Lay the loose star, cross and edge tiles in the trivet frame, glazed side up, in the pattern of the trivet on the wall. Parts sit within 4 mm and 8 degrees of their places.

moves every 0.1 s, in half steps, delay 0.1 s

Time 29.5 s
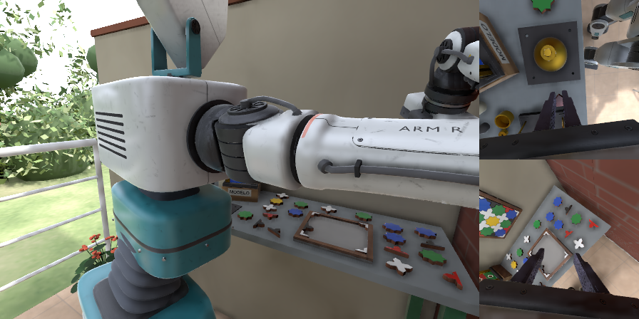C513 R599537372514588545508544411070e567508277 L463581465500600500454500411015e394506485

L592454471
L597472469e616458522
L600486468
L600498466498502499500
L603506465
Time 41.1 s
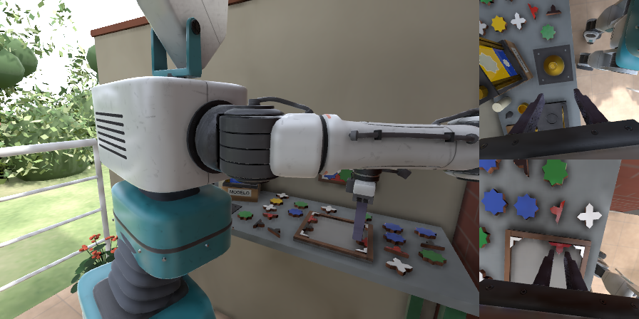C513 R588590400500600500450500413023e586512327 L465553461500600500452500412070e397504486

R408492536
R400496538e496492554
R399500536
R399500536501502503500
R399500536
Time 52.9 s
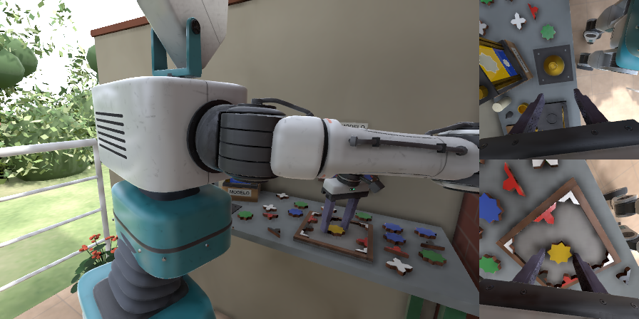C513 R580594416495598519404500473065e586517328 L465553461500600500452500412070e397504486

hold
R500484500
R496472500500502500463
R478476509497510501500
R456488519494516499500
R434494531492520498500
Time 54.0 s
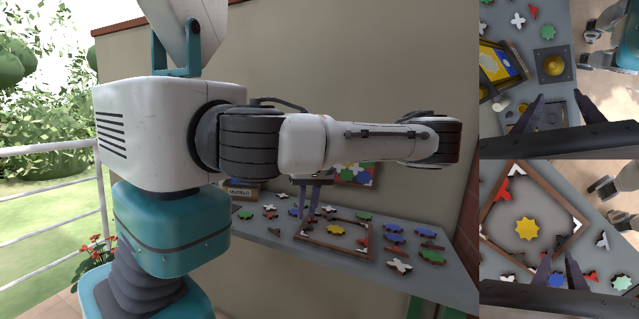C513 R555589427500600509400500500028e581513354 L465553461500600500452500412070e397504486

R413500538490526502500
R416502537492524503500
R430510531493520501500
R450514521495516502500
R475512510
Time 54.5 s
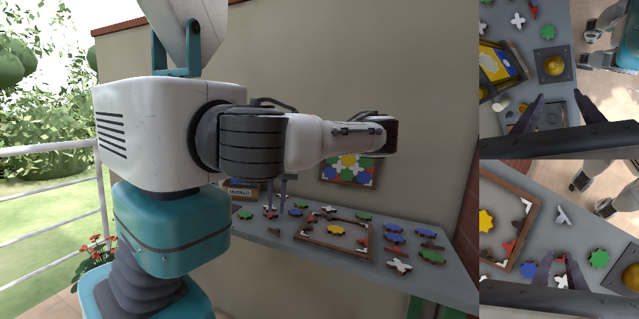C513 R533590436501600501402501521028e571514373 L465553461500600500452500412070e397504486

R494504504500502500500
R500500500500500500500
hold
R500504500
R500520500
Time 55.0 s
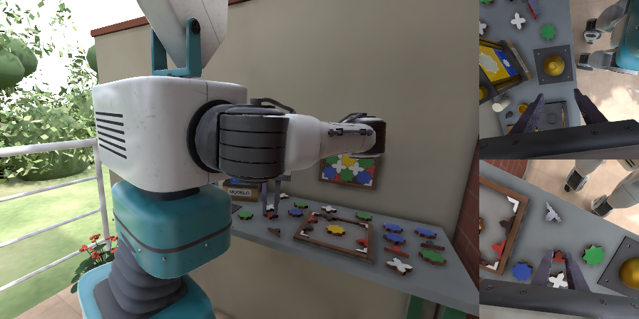C513 R532591437500600500403500524028e570515373 L465553461500600500452500412070e397504486

R501536498
R501528498
hold
hold
R500498500500500500472
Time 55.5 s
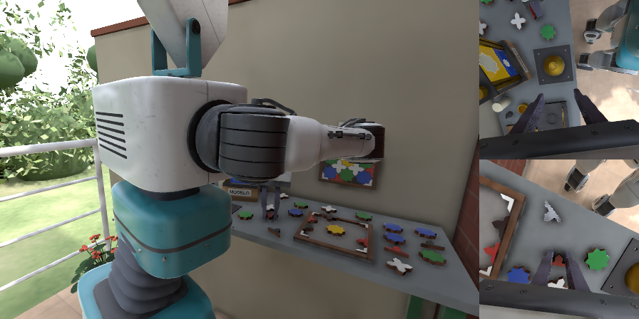C513 R532596437500600500403500524028e570518373 L465553461500600500452500412070e397504486

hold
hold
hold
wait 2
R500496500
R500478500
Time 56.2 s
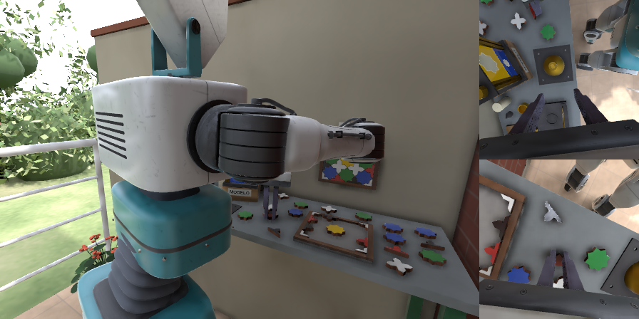C513 R532596437500600500403500524015e570517373 L465553461500600500452500412070e397504486

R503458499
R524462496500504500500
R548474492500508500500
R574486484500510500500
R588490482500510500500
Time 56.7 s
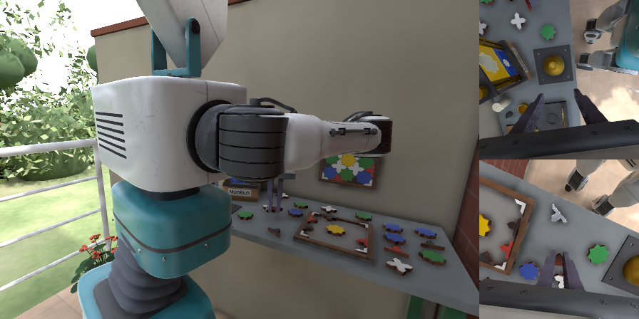C513 R539588436500600500404500528016e574513368 L465553461500600500452500412070e397504486

R595494481500512500500
R597498482500512500500
R595500481500512500500
R595500481498512499500
R595500481499510497500
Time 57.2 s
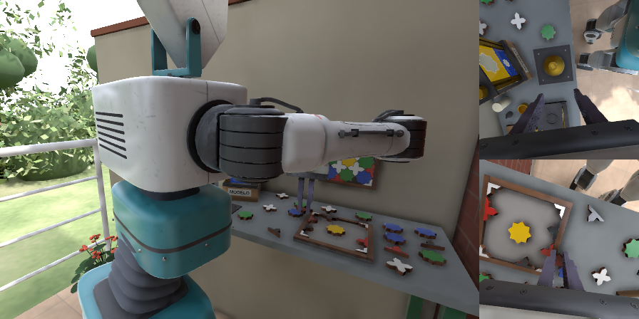C513 R565587430499600500408499538015e580513356 L465553461500600500452500412070e397504486

R595500483501510498500e511492472
R595500483501512498500
R593500482500512500500
R575508483500510500500
R553514487501508498500
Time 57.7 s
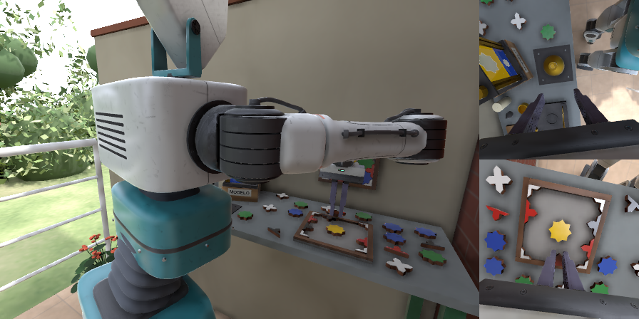C513 R588587426499600500412499547015e582513351 L465553461500600500452500412070e397504486

R527510495
R509502500
hold
hold
R498508499
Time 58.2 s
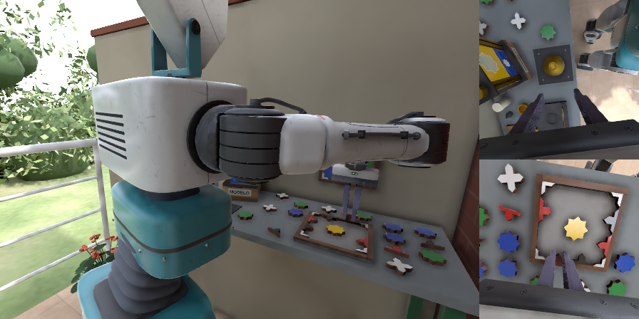C513 R595589424500600500413500550015e582514350 L465553461500600500452500412070e397504486

R498516499
R500524500
R500526500500500500510
R500518500500500500508
hold
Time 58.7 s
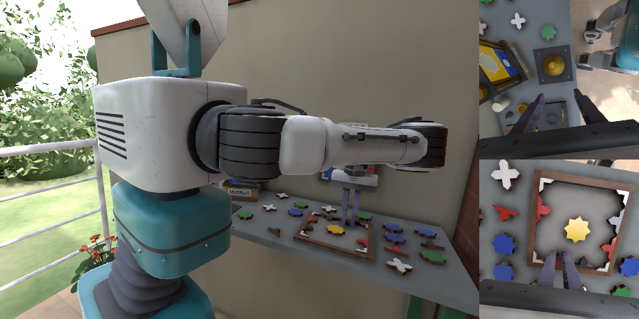C513 R595594424500600500413500550015e582516351 L465553461500600500452500412070e397504486

hold
hold
hold
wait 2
R500484500
R503470499500500500505
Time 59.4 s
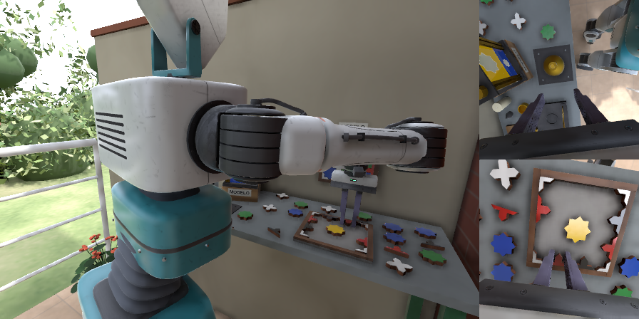C513 R595593424500600500413500550023e582516351 L465553461500600500452500412070e397504486

R522474491503498499500
R548488479505494498500
R573494468506492496500
R584494463507492495500
R590496461509492495500
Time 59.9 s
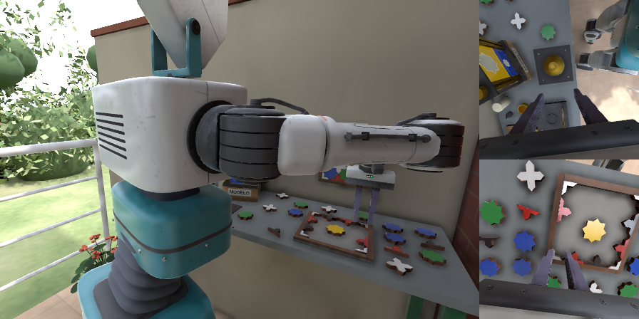C513 R610589418503600505411500545028e584514344 L465553461500600500452500412070e397504486

R591500459509492495500
R591502459509492495500
R590500461509492495500
R590498461509492495500
R587500462509492495500
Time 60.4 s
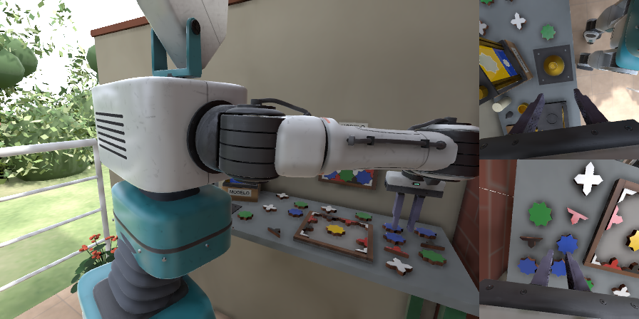C513 R634589407505599514408499538028e585516338 L465553461500600500452500412070e397504486

R572508470509492495500
R552512480506494496500
R527508491
R508504497
hold
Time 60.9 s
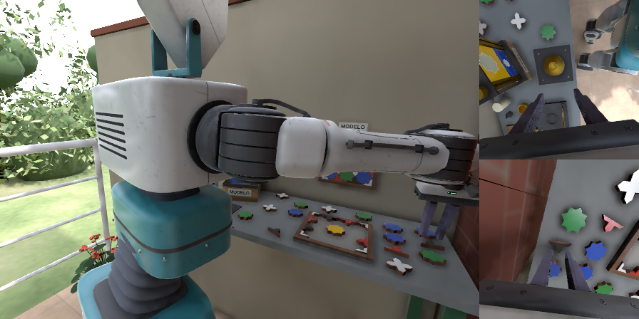C513 R646591402506598519406499534028e584518341 L465553461500600500452500412070e397504486

hold
R501520498
R501536498500500500472
R500528500
hold
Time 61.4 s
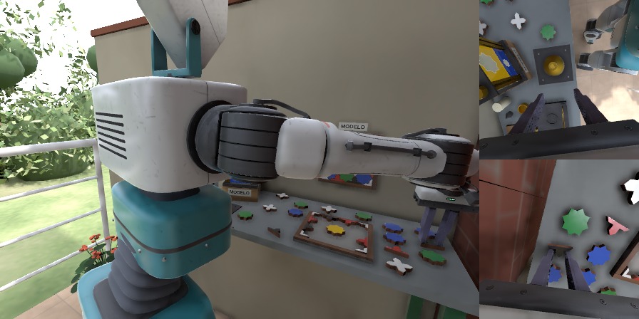C513 R646596402506598518406500534028e584520342 L465553461500600500452500412070e397504486

R500500500
hold
hold
R500496500
R500478500
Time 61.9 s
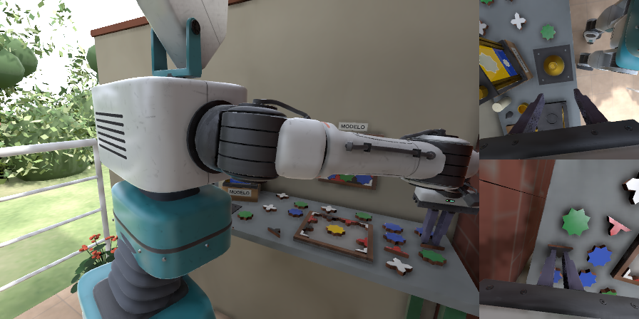C513 R646596402506598519406500534015e584520342 L465553461500600500452500412070e397504486

R497458501501498498500
R478460505500478500500
R455474510500456500500
R434486517500442500500
R421490518500434500500
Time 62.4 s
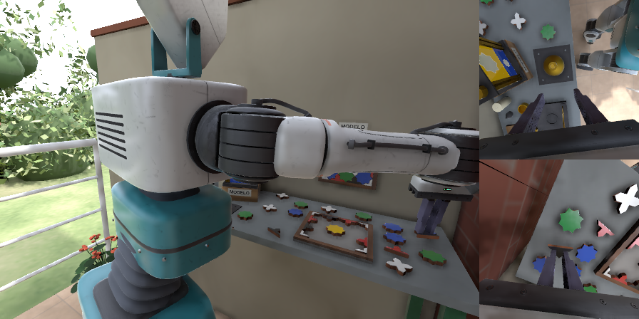C513 R637588404502598520400501507015e585517335 L465553461500600500452500412070e397504486

R414494519499432502500
R414498519499432502500
R414502519499432502500e500498496
R414502517499432502500e500494500
R416500518499434502500
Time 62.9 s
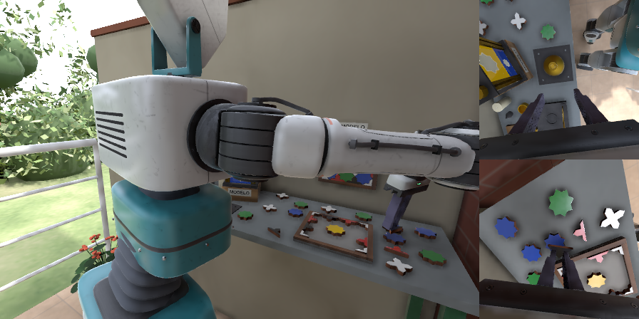C513 R614587409490598516417501445015e585516332 L465553461500600500452500412070e397504486

R419500517499436502500
R433506515501442503500
R452512508501454503500
R476508504500474500500
R492504503500492500500
